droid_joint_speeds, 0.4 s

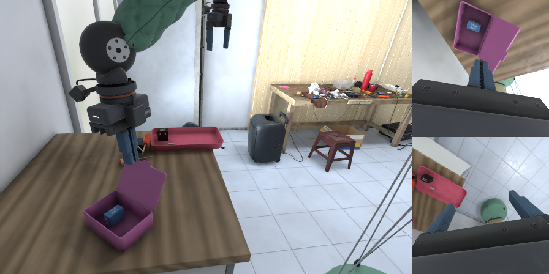R joints 101 12 -113 74 -74 73 -122, 902 70 336, 0 0 -100, 0 -100 0, 110. L joints 101 1 127 88 69 56 -67, 706 680 174, -9 -1 -100, 17 -99 0, 4. Torso joints 942. Camera 350 925 434, 51 -73 -45, -81 -59 4

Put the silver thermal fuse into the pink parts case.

[0.00, 0.00, 0.00, 0.00, 0.00, 0.00, -0.01, 0.00, -0.21, 0.23, 0.09, -0.24, 0.05, -0.11, -0.30, 1.00, 0.000]
